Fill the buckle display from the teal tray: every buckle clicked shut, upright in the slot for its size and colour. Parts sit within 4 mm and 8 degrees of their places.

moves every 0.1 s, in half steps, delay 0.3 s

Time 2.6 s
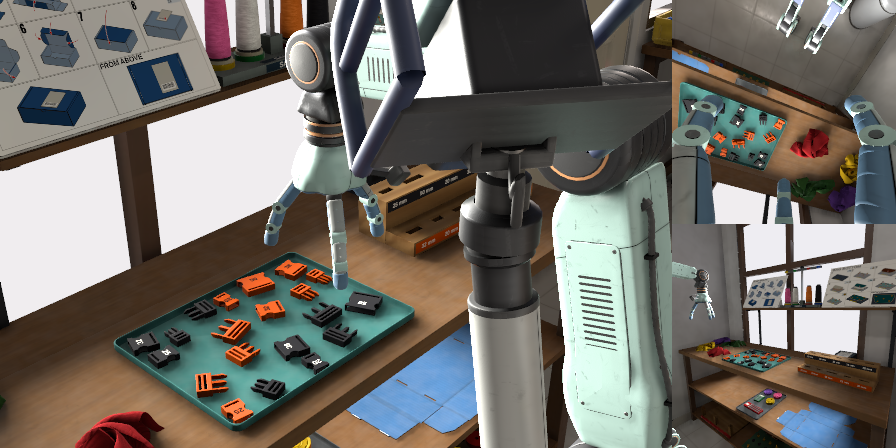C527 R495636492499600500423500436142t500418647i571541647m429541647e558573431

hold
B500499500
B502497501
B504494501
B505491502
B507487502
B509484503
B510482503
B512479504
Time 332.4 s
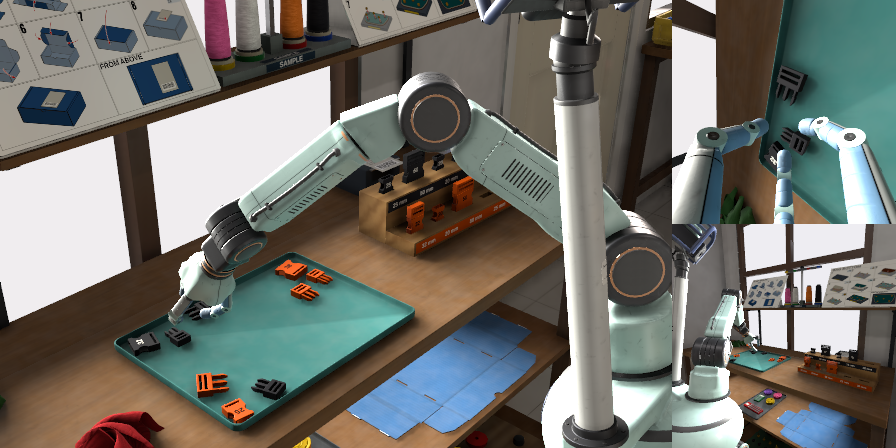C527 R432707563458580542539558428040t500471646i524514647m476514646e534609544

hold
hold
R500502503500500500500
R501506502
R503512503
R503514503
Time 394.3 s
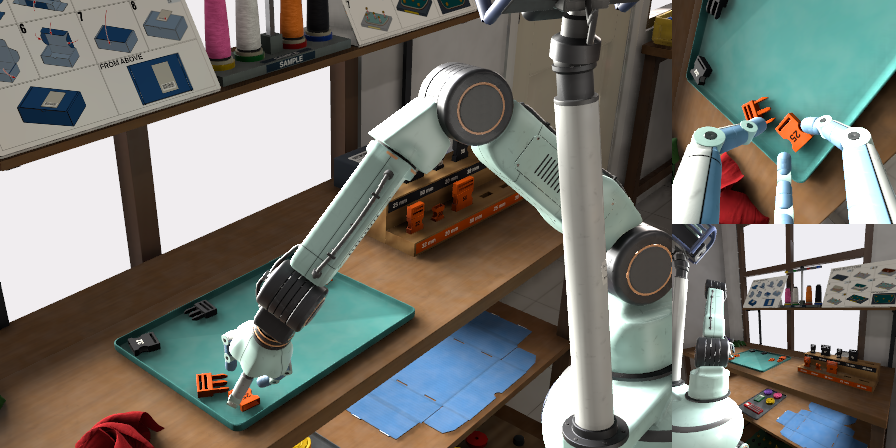C527 R462711518464586537560551439047t500469647i527515646m473516646e542599525

R500502500
R500512500
R500522500
R500522500
R500518500t500506500i495498500m505497500
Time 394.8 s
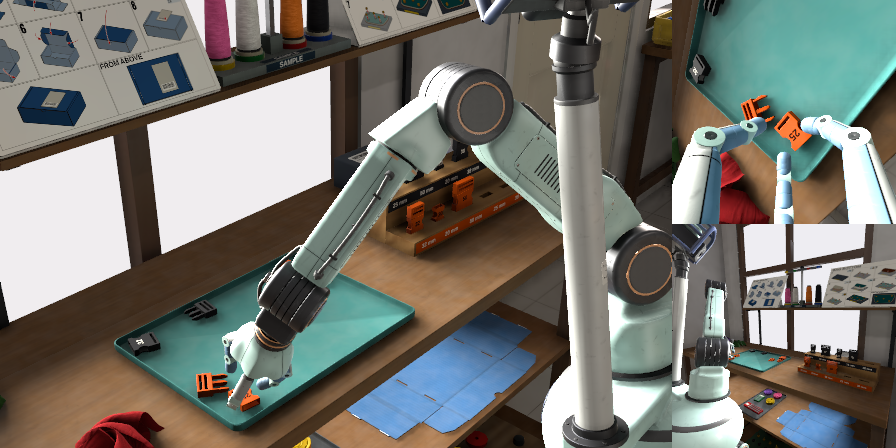C527 R462711518464586536560551438047t500469647i527515646m473516646e542599525

R502512499t500502500i498499500m502499500
R500506500t500505498i494496498m506496498
R500504500t500508497i490495496m510495496
Rt500509497i489495496m511495496
Ri490496497
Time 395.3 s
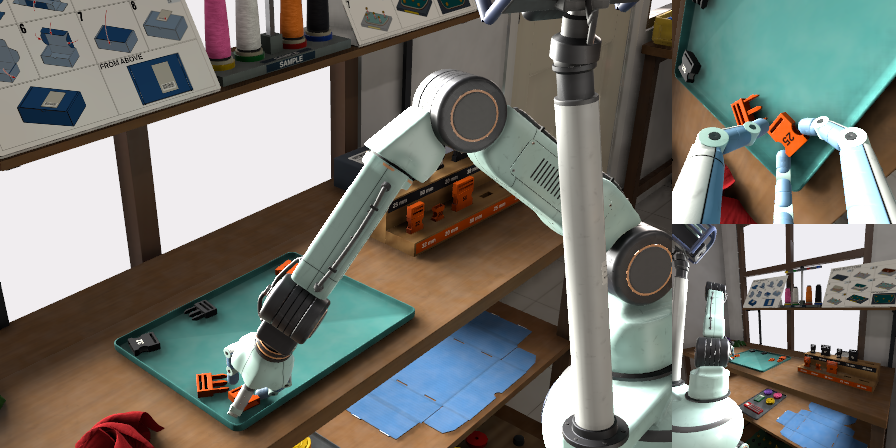C527 R462716517464586536560551438040t500472646i524513646m475513646e540601524

Rm509497497
hold
Rt500500501
hold
hold
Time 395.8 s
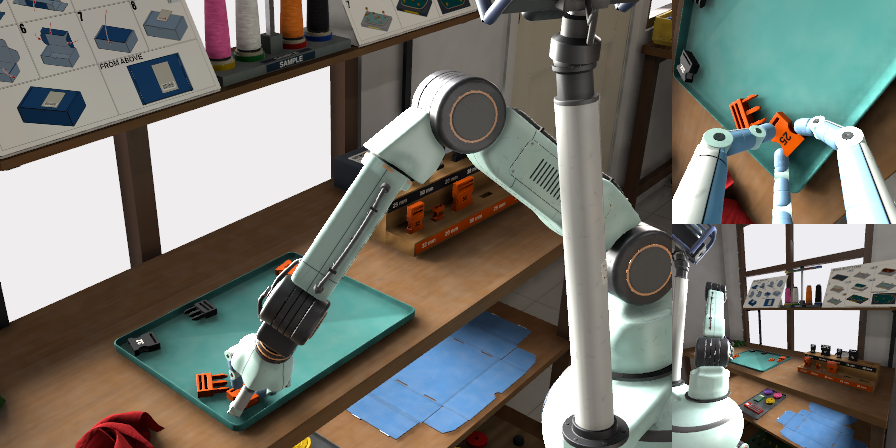C527 R462716518464586536560551438029t500481643i522509645m477509645e540601524

hold
hold
hold
Rt500500499
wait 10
R500486500498500501500
R504472505497502503500t500498501i493500498m507500498
R521462530492512499500t500499500i491499497m509499497
R540462558486524493500
R557468583481534487500t500501500
R566478596475542484500
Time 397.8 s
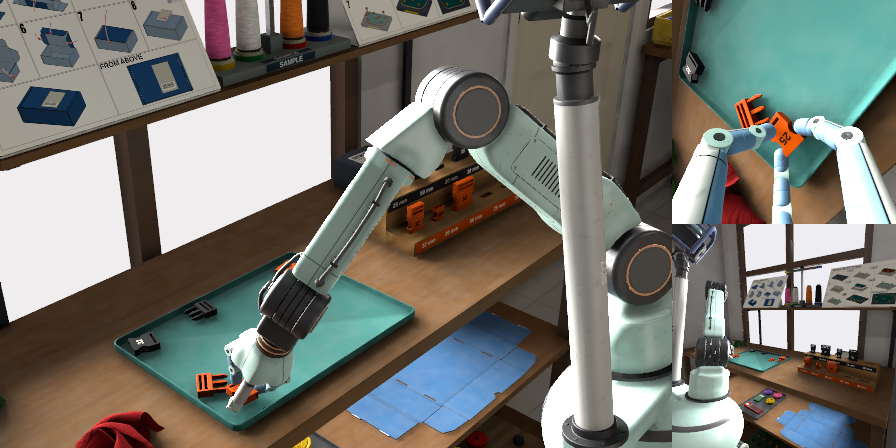C527 R462713518463586535559551437029t500481643i522509645m477509645e541599525

R570484601474546486500
R573486604472550487500
R574488605474550488500
R573490604474550491500
R574490603476552494500
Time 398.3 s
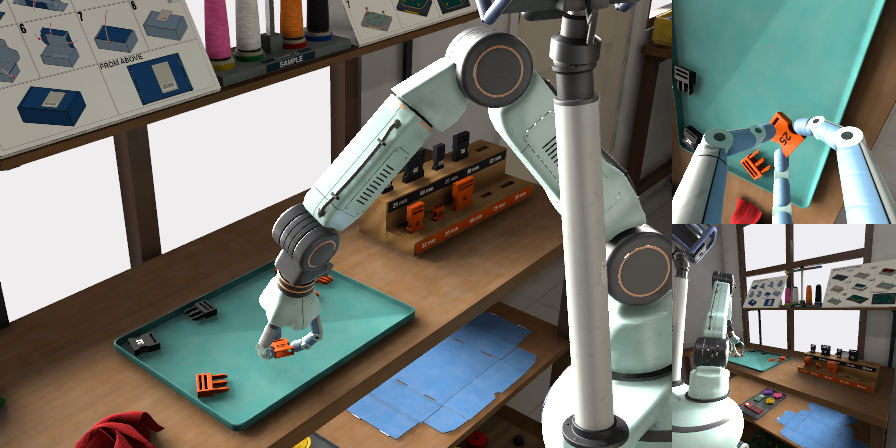C527 R475706537480594529541534416029t500481644i522509645m477509645e552590539

R577490603476554497500
R576492601477554499500
R576494601479556500500
R576494601480556504500
R577494600483556507500
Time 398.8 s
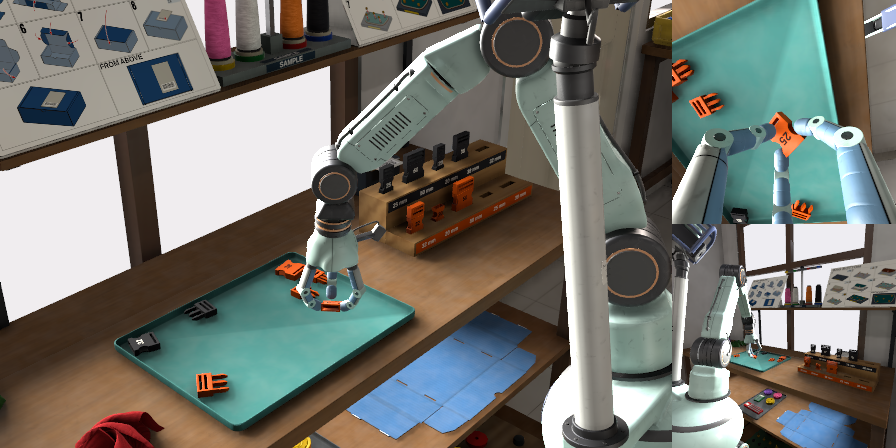C527 R497703568497600507493507400029t500481644i522509645m477509645e565584553

R579496599485558508500
R579496599487558509500
R580496597488558513500
R582496596491558514500
R582498596492556515500
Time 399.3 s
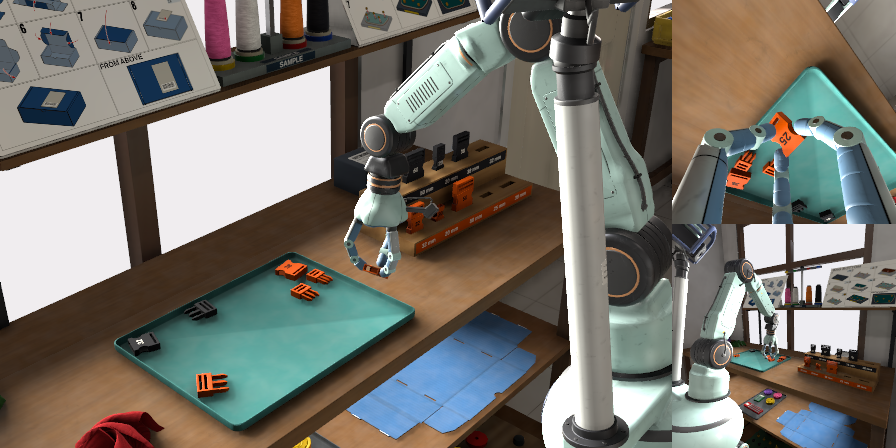C527 R518701596491599491443487419029t500481644i522509645m477509645e576581562

R582500596495556515500
R582500593497554518500
R583498592500554518500
R585500593502552520500
R583500592504550520500
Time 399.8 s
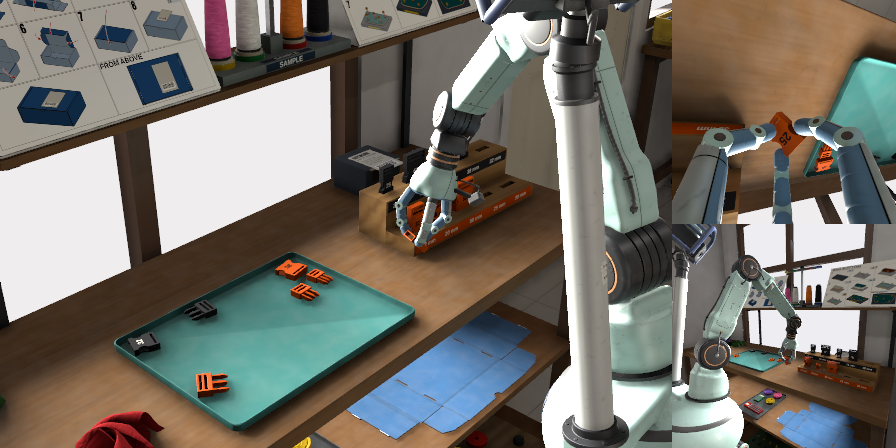C527 R540700623471595491413470462029t500481644i522509645m477509645e584581570

R582502590506550522500
R583502592509550522500
R581504592510546520500
R579504596513546521500
R573506598516544521500
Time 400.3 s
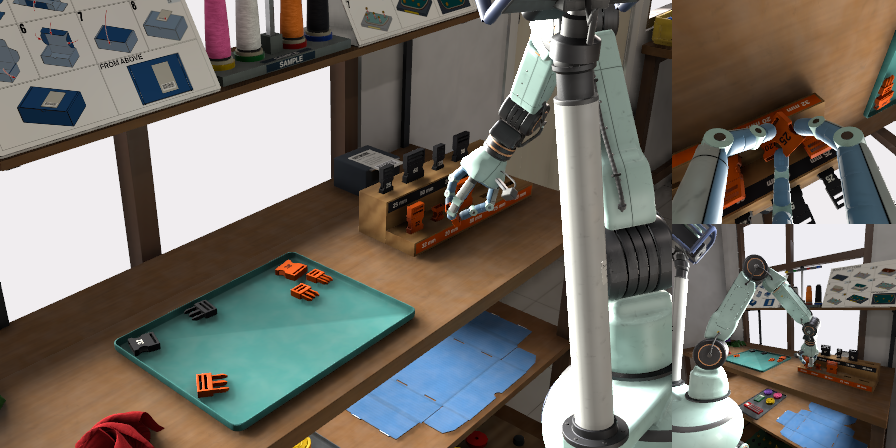C527 R562700649453587511413452506029t500481644i522509645m477509645e593584580

R566510599516542521500
R545512594519538521500
R523512584519536521500
R502512560516530518500
R491510532512522514500
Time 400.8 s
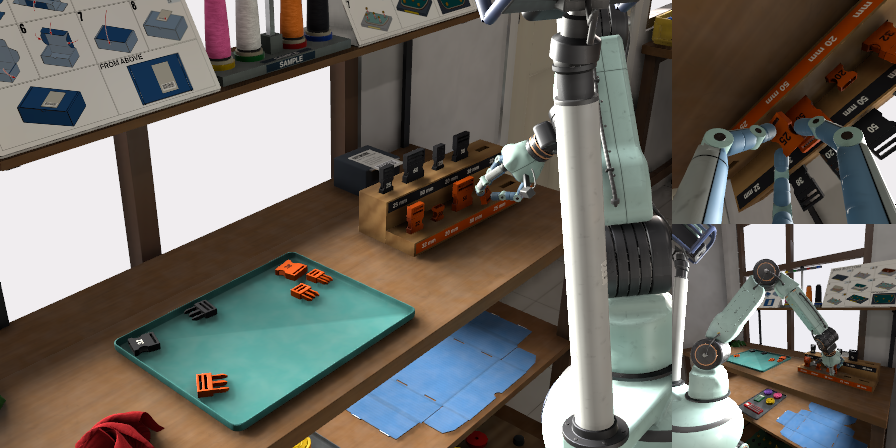C527 R583701676447574541433434533029t500481644i522509645m477509645e602591593

R489506512507512508500
hold
hold
hold
hold
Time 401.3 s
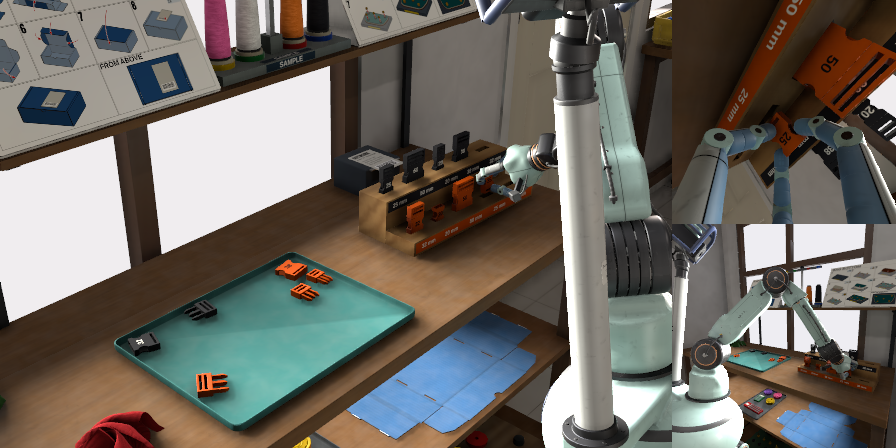C527 R585704691449561561452421538029t500481644i522509645m477509645e604598600

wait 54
R500500503498500501500
R502502506493500504500
R502504509487498506500
R501506507488498505500
R500510503
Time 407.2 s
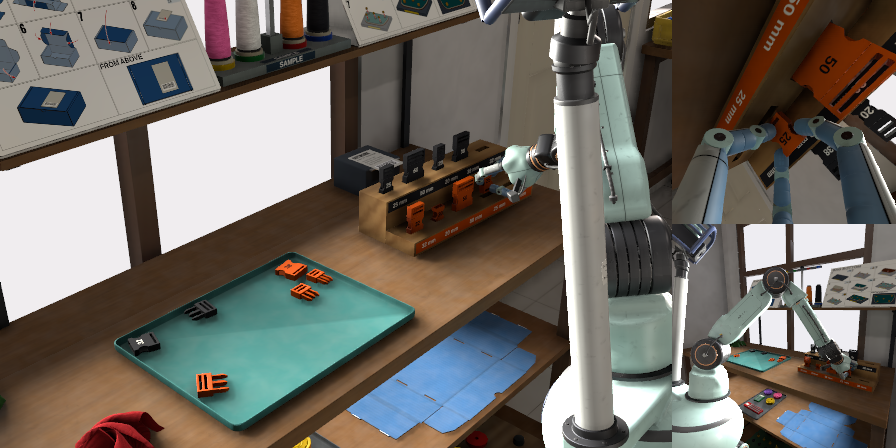C527 R585704691449560561452421538029t500481644i522509645m477509645e603598600

R500510500
R499510498
R500508497496500495500
R500506497488500486500
R500504497480500480500
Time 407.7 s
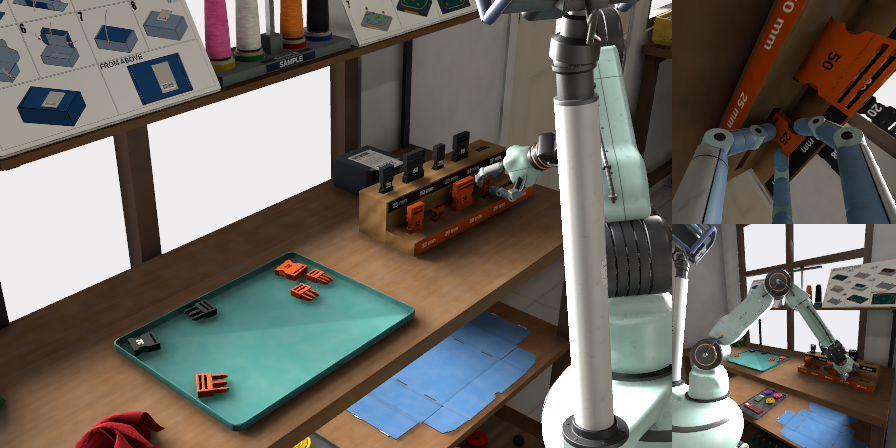C527 R585706692447563557454422543029t500481644i522509645m477509645e605600602

R502500499477500477500
R503500497477500477500
R503502497479500479500i491497497m509496497
R503500500479500479500
R500500500477502477500
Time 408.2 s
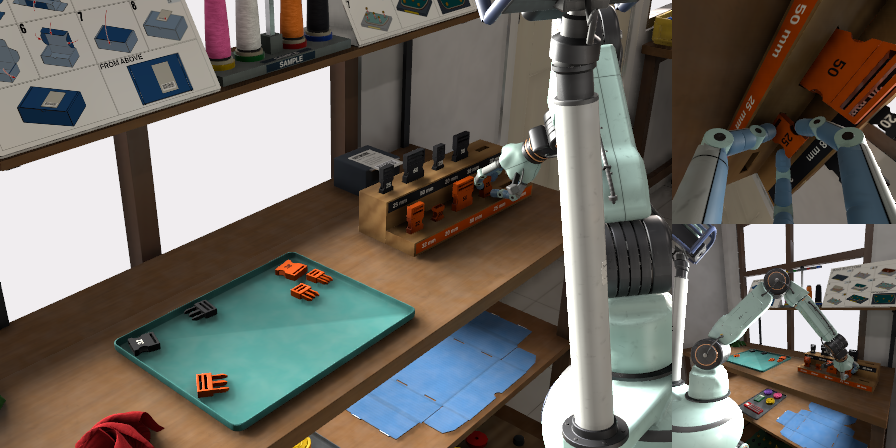C527 R586707691455575548445434552030t500481644i522511645m478512645e602598600

R500502500479502476500
R500502500480500477500
R500502500483500483500
hold
hold
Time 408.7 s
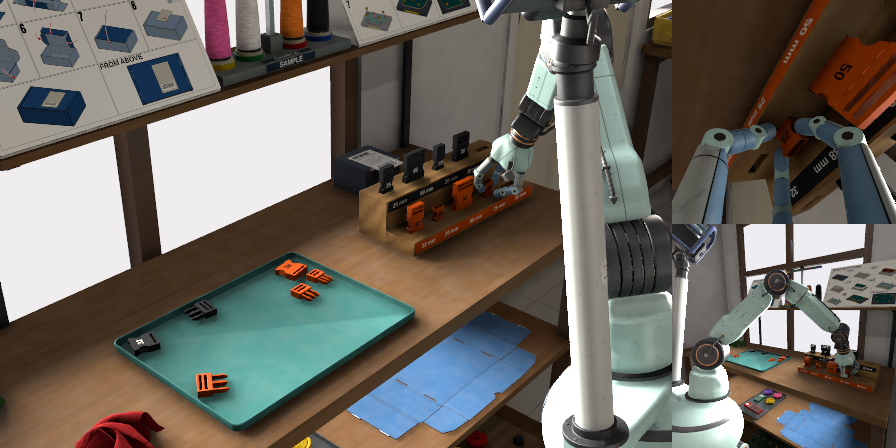C527 R586707691473591532434458563029t500481644i522510645m478509645e598599601

hold
hold
hold
hold
hold
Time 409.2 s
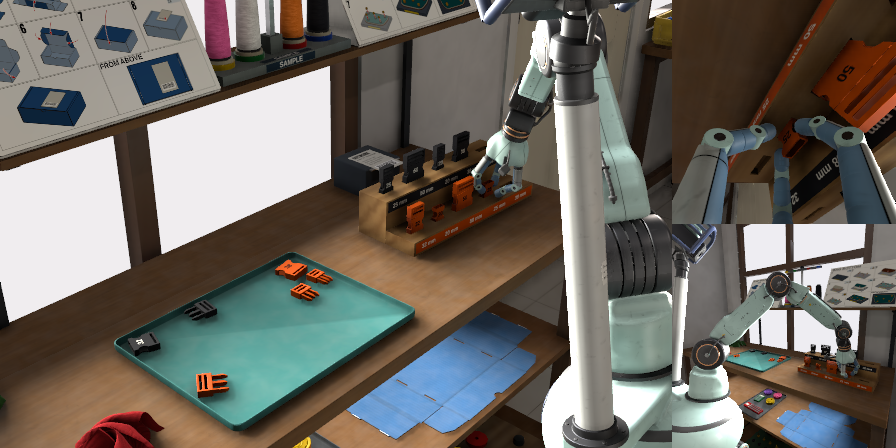C527 R586708691479595525432468565029t500481644i523510645m478509645e597601602

hold
hold
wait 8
R501500502
hold
hold
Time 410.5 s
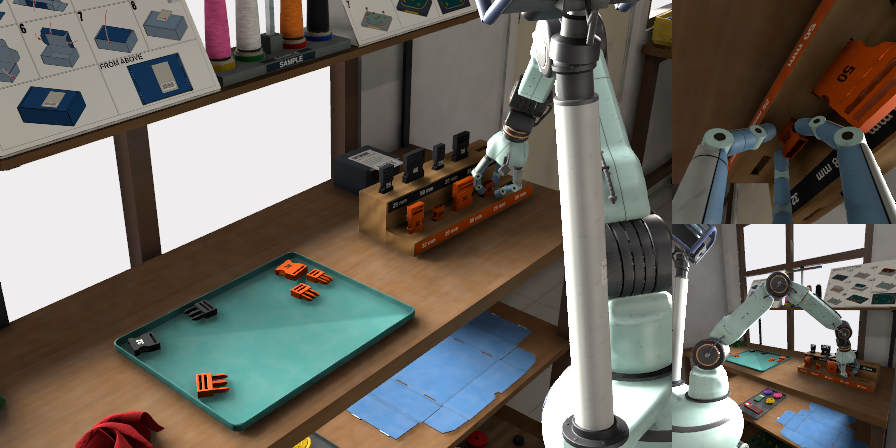C527 R586708691479595525432468565029t500481644i523510645m478509645e597601602

hold
hold
hold
hold
hold
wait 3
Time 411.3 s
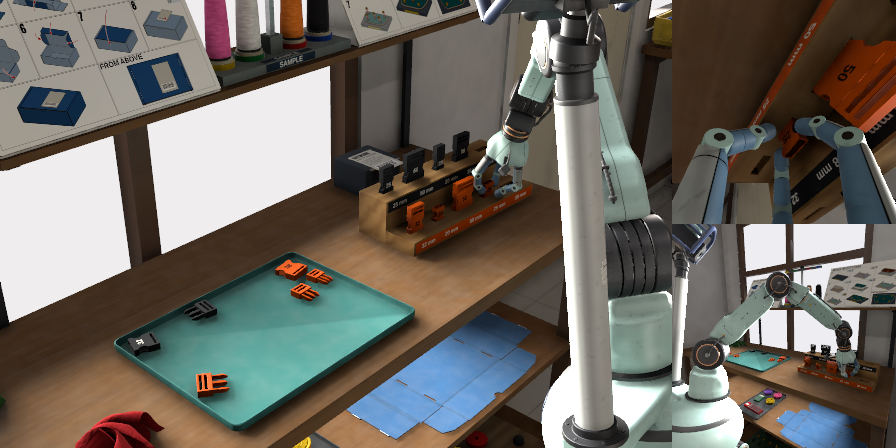C527 R586708691479595525432468565029t500481644i523510645m478509645e597601602

hold
hold
hold
hold
hold
hold
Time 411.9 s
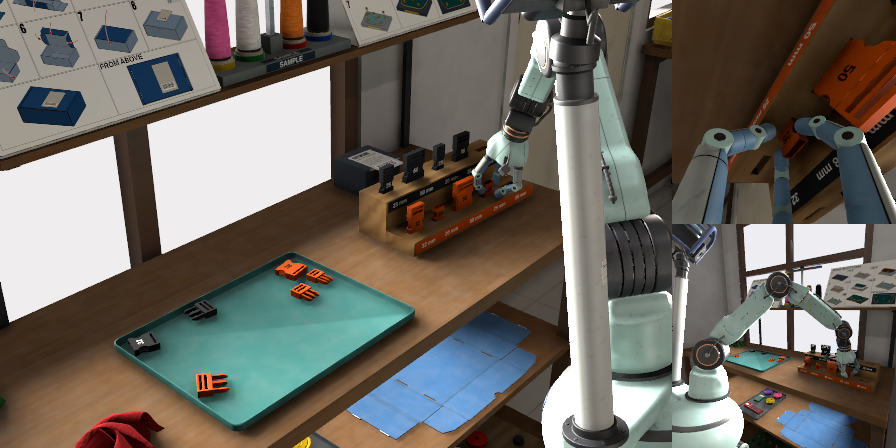C527 R586708691479595525432468565029t500481644i523510645m478509645e597601602

hold
hold
hold
hold
hold
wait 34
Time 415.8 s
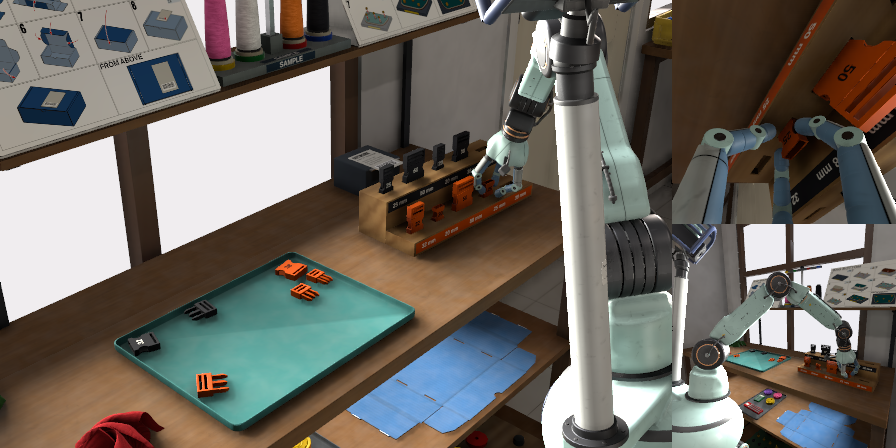C527 R586708691479595525432468565029t500481644i523510645m478509645e597601602

hold
hold
hold
hold
hold
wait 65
